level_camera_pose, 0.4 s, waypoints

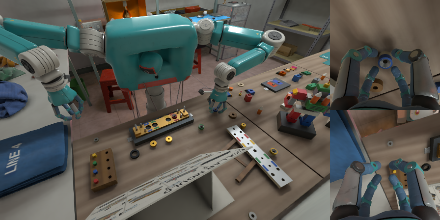R -359 392 409, 0 100 0, 82 0 -57, 24, tips 0 -18 123, 19 0 123, 0 19 123, -19 0 123. L 248 551 591, 0 100 0, -63 0 77, 38, tips 0 25 123, 26 0 123, 0 -26 123, -26 0 123. Base. Camera 576, -2 68 73, 100 3 0
R410598352500600500582500443024t500500500i500500500m500500500r500500500 L562638398500600500437500577038t500500500i500500500m500500500r500500500 B500500500

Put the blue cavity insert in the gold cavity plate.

R410598352500600500582500443025m500499500 L562638398500600500437500578006t500483495i480500493m500521493r520500493
